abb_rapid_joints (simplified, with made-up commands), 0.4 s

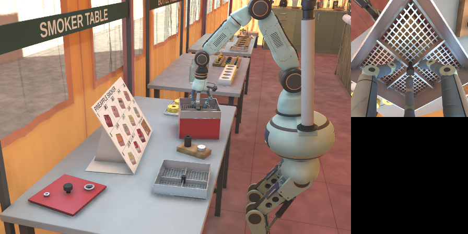R joints -7 17 116 -2 40 -20, 410 52 144, 0 -1 -100, 87 49 0, 43, tips 0 -30 146, 28 16 146, -24 14 146. Torso joints 270. Base. Camera 149 1821 785, 20 -91 -37, -97 -22 2
MoveAbsJ [-7.2,16.8,115.6,-2.0,39.6,-20.5], v10, fine, tool0;
g_MoveTo 43.4;
Set_thumb [0.0,-30.0,146.3];
Set_index [27.6,16.0,145.7];
Set_middle [-23.6,13.6,146.4];
Set_torso [269.8];
Set_base [0.0,0.0,0.0];

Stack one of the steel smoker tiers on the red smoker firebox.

g_MoveTo 38.4;
Set_thumb [0.0,-27.6,146.5];
Set_index [24.5,14.2,146.8];
Set_middle [-23.1,13.2,146.3];
Set_base [0.2,-0.1,0.0];
